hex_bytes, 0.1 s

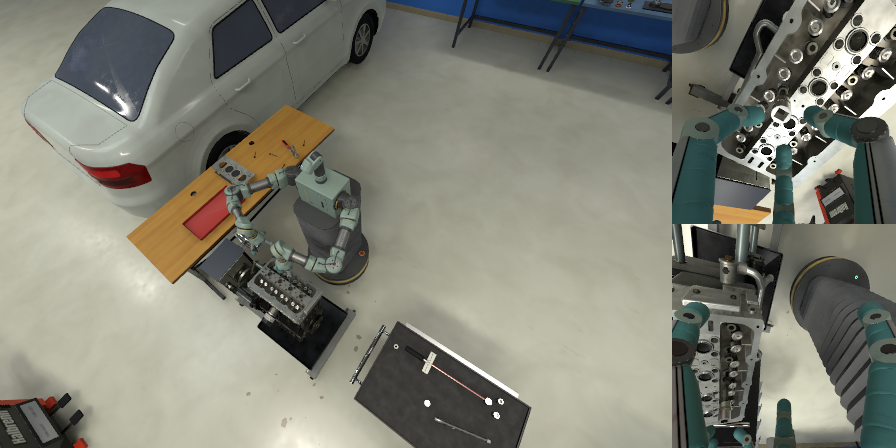R -559 1490 728, 14 99 5, 75 -14 64, 142, tips 0 -82 146, 71 41 147, -71 41 147. L -408 1496 554, -7 99 -13, 50 -8 -86, 44, tips 0 30 147, 26 -15 146, -26 -15 147. Base. Camera 2515, -7 87 49, 100 9 0

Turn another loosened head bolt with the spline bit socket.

8008008008008008000008008008008008008008008008008037F58087FA7EF999AFC800800800800800800800800800800800800
